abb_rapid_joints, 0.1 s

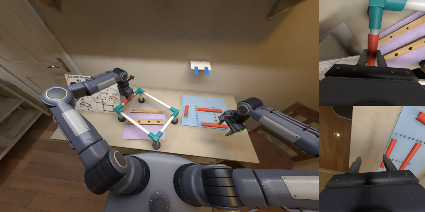R joints 83 40 85 119 -64 75 -80, 347 -343 189, -1 0 -100, 94 34 -1, 65. L joints 41 55 56 82 -67 77 -3, 543 302 150, 0 0 -100, -50 -87 0, 27. Torso joints 576. Base. Camera 45 8 780, 58 7 -81, 11 -99 0
T_ROB_R: MoveAbsJ [83.1,40.2,85.4,118.9,-63.8,74.9,-80.1], vmax, fine, tool0;
T_ROB_R: g_MoveTo 64.6;
T_ROB_L: MoveAbsJ [41.1,55.2,56.4,81.5,-66.7,76.7,-3.0], vmax, fine, tool0;
T_ROB_L: g_MoveTo 27.3;
Set_torso [575.7];
Set_base [0.0,0.0,0.0];

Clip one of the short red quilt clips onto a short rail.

T_ROB_R: MoveAbsJ [76.8,40.2,80.4,117.3,-64.0,73.5,-69.5], vmax, fine, tool0;
T_ROB_R: g_MoveTo 61.6;
T_ROB_L: MoveAbsJ [41.0,55.2,56.4,81.4,-66.6,76.8,-3.0], vmax, fine, tool0;
T_ROB_L: g_MoveTo 44.3;
Set_base [0.0,-0.1,0.0];
